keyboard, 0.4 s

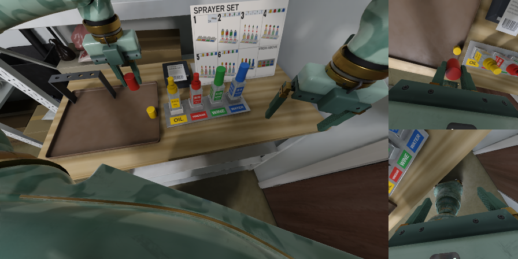R 244 256 177, 0 100 -1, 95 0 -31, 110. L -191 267 327, 0 100 -1, 97 0 24, 32. Base. Head 18 60. Camera 457, 0 87 50, 100 0 0

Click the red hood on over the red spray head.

L> d108 r22 w32 x32
